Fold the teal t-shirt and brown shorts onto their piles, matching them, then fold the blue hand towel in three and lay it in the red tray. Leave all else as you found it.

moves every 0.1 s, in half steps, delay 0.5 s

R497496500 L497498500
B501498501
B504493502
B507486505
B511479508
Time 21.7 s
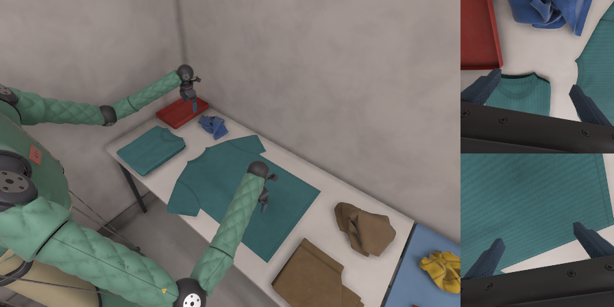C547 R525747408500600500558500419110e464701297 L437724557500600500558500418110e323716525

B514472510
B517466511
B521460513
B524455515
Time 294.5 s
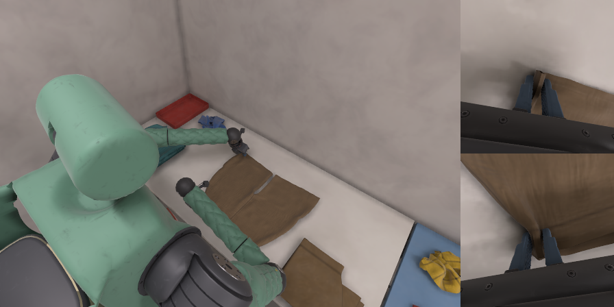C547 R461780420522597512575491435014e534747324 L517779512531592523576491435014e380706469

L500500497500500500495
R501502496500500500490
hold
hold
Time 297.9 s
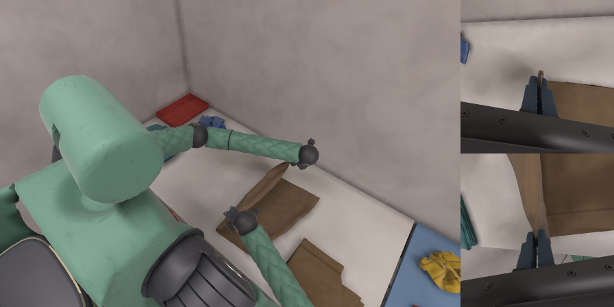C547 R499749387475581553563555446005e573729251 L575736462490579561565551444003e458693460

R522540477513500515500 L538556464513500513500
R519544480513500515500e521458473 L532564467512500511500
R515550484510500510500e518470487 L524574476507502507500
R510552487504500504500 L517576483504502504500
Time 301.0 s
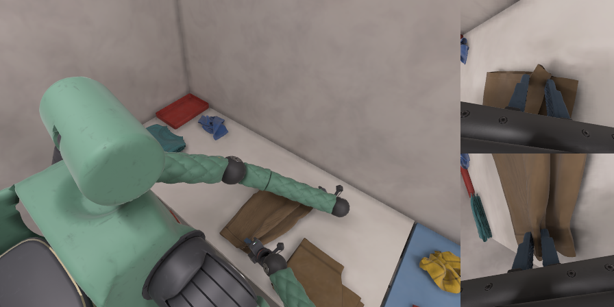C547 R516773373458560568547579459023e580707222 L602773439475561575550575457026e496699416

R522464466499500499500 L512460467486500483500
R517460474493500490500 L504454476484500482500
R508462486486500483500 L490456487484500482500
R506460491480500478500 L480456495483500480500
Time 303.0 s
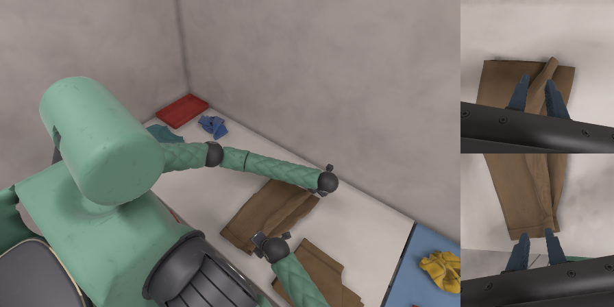C547 R525753364481585549566548443026e587700223 L595751434502585552571536439023e472703442

R492500531480500475500 L449502498480500481500
R492502531478500476500 L453504499481500482500
R493508530478500476496 L456510499483500483496
R495516528480500475500 L459520496483500483500
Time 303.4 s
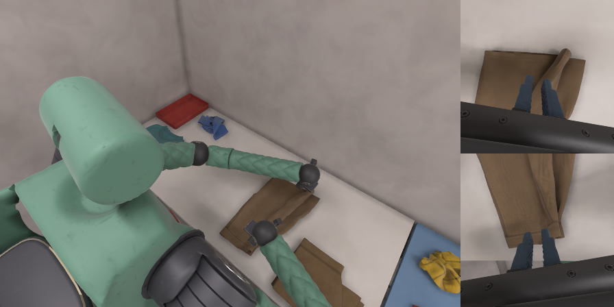C547 R522753371494593537572530438015e585713242 L583752436513590541574518436015e455710450

R495524528480500475495 L459530494481500485495
R496532527481500476500 L463536492483500483500e435526493
R498534525480500478500e486510575 L469536492483500483500e439522491
R499528518484500482500e491504564 L476532493486502486500
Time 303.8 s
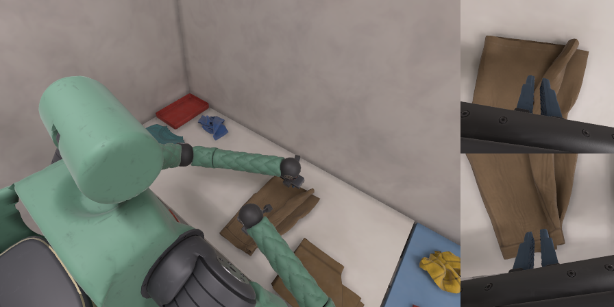C547 R521754379511597522576506435011e582723264 L572752436526593527575498434011e437717453

R499518513490500487500e498498545 L483524495490502490500
R499510504496500493500e502496524 L493510496
L499500496499500499500
hold
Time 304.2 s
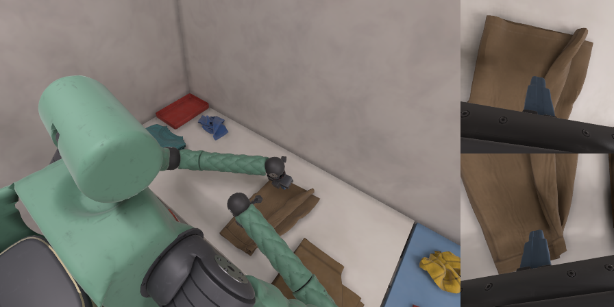C547 R521760385529595507575482436000e578728282 L564759435537592514574480436000e421723452

L499496499
hold
hold
R499498499 L499498499
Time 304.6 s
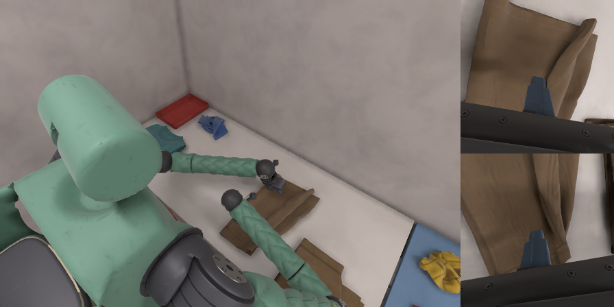C547 R521765388539592499572469438000e577729292 L561765434544589507572469438000e412726451

L501498499
hold
R499498499 L499498499
hold
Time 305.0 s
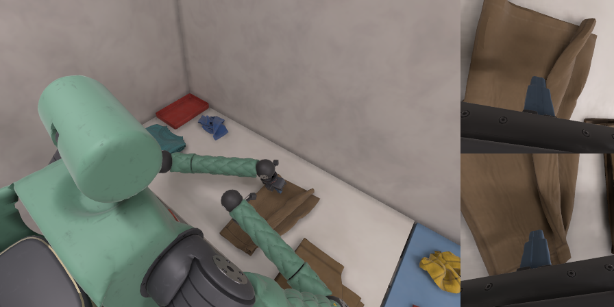C547 R521765388539592499572469438000e577729292 L561764434544589507572469438000e412727451

hold
R501504501500500503500 L501502499500500503500
R506510506502500507500 L504508499500500508500
R510516507503502508500 L507514498499502513500
R514520508504502513500 L508518497499504516500
R516522507506502514500 L508522497499504518500
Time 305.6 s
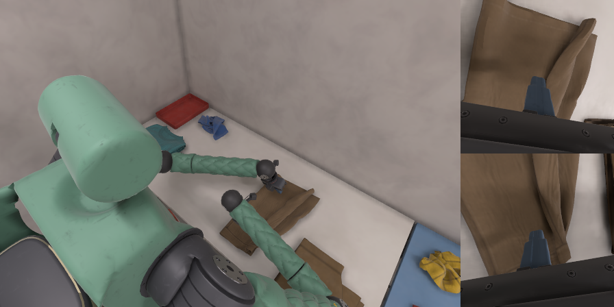C547 R521765388539592499572469438000e577729291 L561765434544589507572469438000e412727451

R514522503506500514500 L510524493499502521500
R511522500506500514500 L508522489500502520500
R507524496506502514500 L508522489502502518500
R507522493506502511500 L508522489503502514500
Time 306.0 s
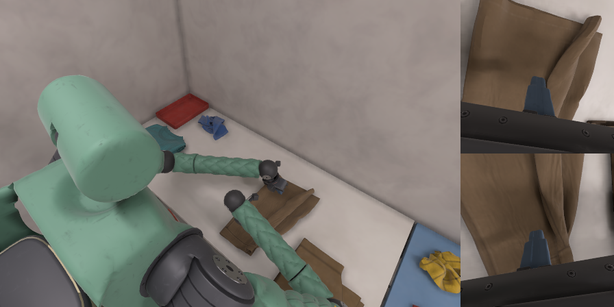C547 R522767389535594500573473437000e577729289 L562767434539592506573473437000e416726450

R508520491507500507500 L511520488504500510500
R514512486504498504500 L514510486504500504500
R518502481 L518500481
R521498481e518482481 L519496480
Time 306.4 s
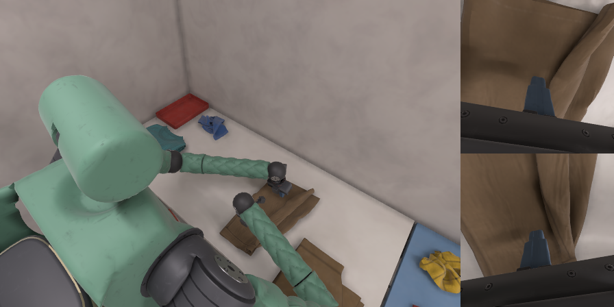C547 R525773390524597503575483436000e578728282 L565773433526597505575483436000e426725449

R522498480 L519498480
R521496481499500496500 L522496480497500497500e530496490
R518494481 L521494478496500496500
R514494486497500497500 L515494484
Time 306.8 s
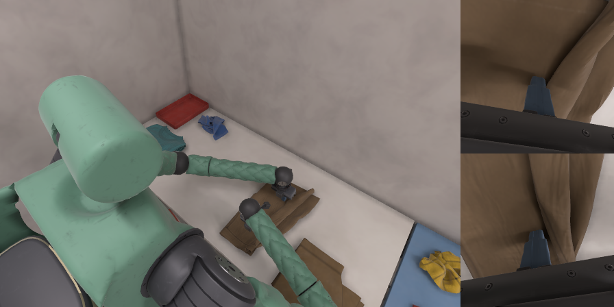C547 R528777388518598507576491435000e579727275 L567777430518598507575491435000e433725447

R510496490497500497500 L510496487499500499500
hold
hold
hold
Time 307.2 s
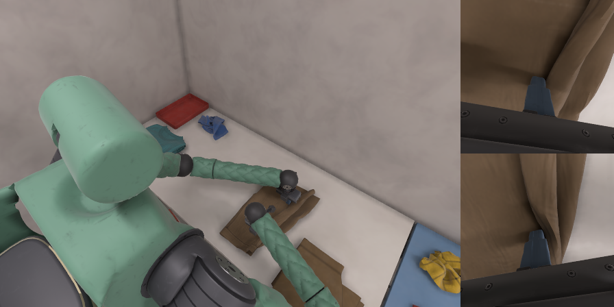C547 R533777384519598507576490435000e583724270 L573777426518598507575490435000e438725444

hold
hold
hold
hold
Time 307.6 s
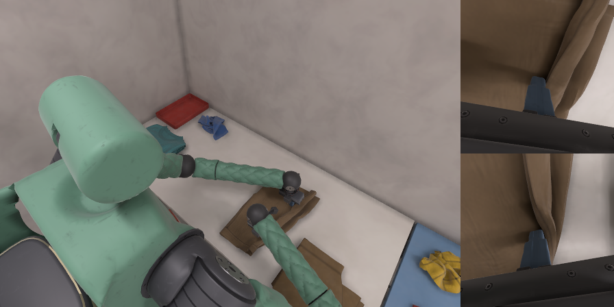C547 R536777382520598505575488435000e584722268 L576777423520598505575488435000e440725443

R503496494497500497500 L503496494499500496500
R507494490494500494500 L511494488496500493500
R513494487494500492500 L517494483494500492500
R517494483493500490500 L522492480493500490500
R518492481491500492500 L522492480491500492500
R518492481493500493500 L524490478491500492500
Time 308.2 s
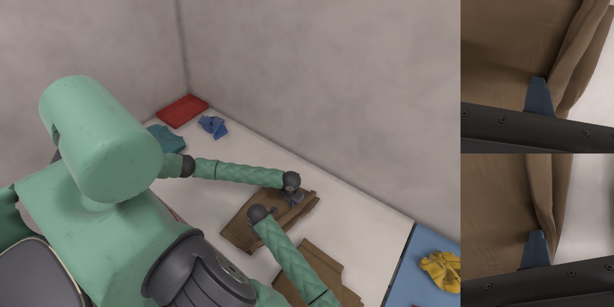C547 R536777381521598505575487436000e584722268 L576777423520598505575488435000e440725443

R518492481494500492500 L522490477494500492500
R518492481494502492500 L522492477496500493500
R518492481 L522492477497500494500
R518494481499500499500e515482487 L519494480e528496488
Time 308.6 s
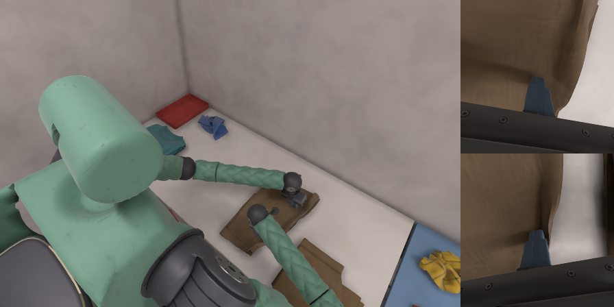C547 R540776378526596500574480436000e585721268 L580776419526597500574480436000e441727440

R518496481 L521494478499500499500e532492490
R518496484 L522494480
R513496487 L515496484
R507496490 L510496490
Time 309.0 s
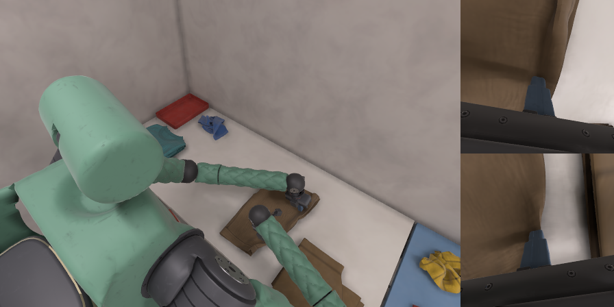C547 R544775374531595496573473437000e587719267 L586775414531595496573474437000e443728437

R501496496
hold
hold
hold
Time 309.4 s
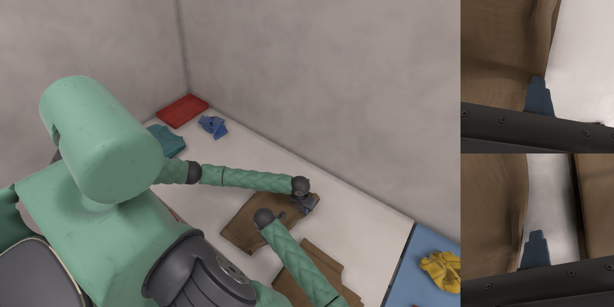C547 R549774370532595495573473437000e589715262 L591774410532595495573473437000e448727435

hold
R496482499501500501500 L501480504501500501500
R490464496503500503500 L506462514506500503500
R477454495506500506500 L509454531507500504500
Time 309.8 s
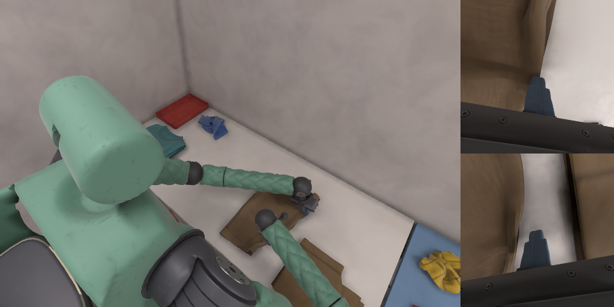C547 R550774370532595495573473437000e590715261 L592774409532595495573472437000e450727434

R462454494509500508500 L508458547509498506500
R441466498510500507500 L508466558510498504500
R427482504509500506500e486522517 L504482559510500504500
R421490510507500504500 L498492559507500504500
R418492513509498506500 L497494558506500503500
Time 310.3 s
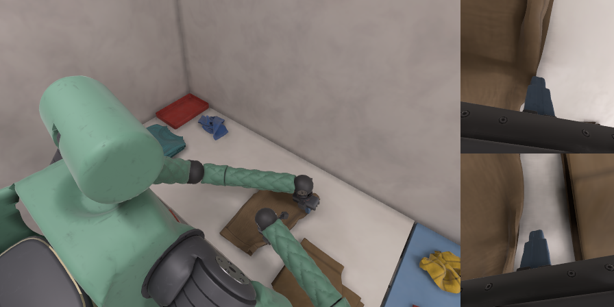C547 R549771369530595496573474437000e590714260 L593770411531595497573474437000e452725435

R420496511509498506500 L497496555506500503500e513476515
R421500510507500507500 L500498555507498504500e516474515
R425516508506500506500 L499512552507498504500
R436530508506500506500 L499526547507500504500
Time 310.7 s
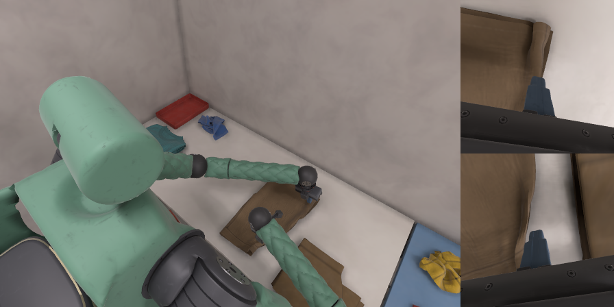C547 R538764369525597503574482435000e588716260 L595764422527596504574481436000e455720439

R449532507 L498524537506500503500
R466524503503500503500 L498518523504500501500
R482512502 L497510511
hold
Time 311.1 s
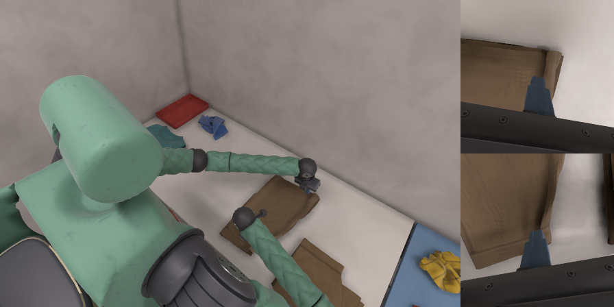C547 R520764372521597509575490435000e581724266 L595764435525597508575487435000e456715444

hold
hold
R501502499 L499502499
R503508497 L500510497
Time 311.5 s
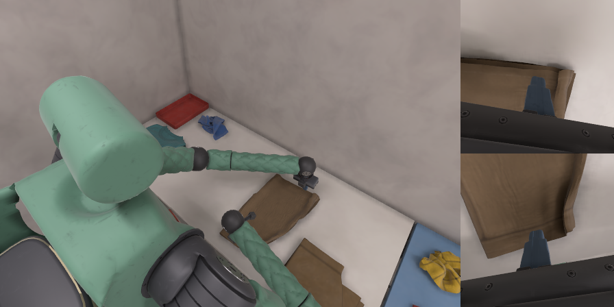C547 R510770373518598512576494435000e575731268 L595770443522597512575491435000e457714444

R506514494499500499500e510492498 L504518493499500501500
R510516493497500497500 L507522490497500503500
R513514490497500497500 L511518488497500503500
R514512486497500497500 L514512486
